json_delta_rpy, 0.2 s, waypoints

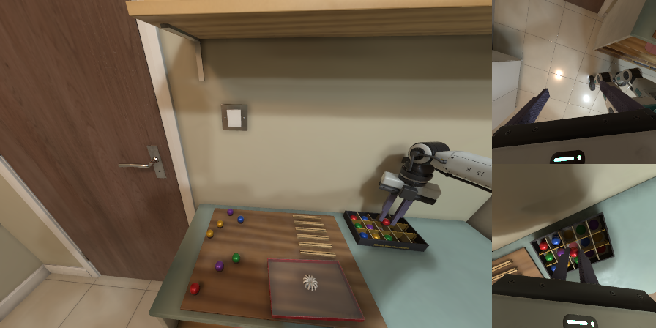R 354 -647 72, 0 0 -100, -85 -53 0, 21. L 271 400 196, 0 0 -100, 0 -100 0, 128. Base. Head -21 30. Camera 154 -33 530, 81 -31 -50, -36 -93 0

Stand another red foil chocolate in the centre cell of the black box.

{"right": {"position": {"x": 0.9, "y": 0.8, "z": -1.6}, "rotation": {"roll": -0.3, "pitch": -0.1, "yaw": 0.0}, "grip": 0.15}, "head": {"pan": 0.1, "tilt": 0.1}}
